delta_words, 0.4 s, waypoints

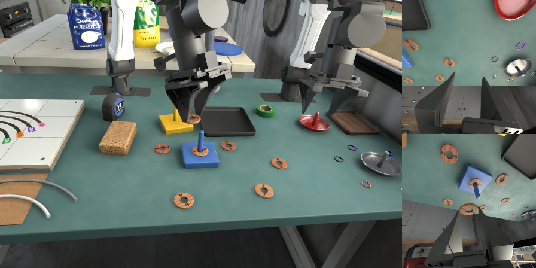R -2 266 479, 30 91 -29, 70 0 72, 39. L 293 267 535, -2 97 -23, 99 -1 -13, 58. Camera 391, 4 55 83, 100 -7 0

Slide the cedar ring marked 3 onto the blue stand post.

R right 23 down 12 away 12 ccw 4 close 10
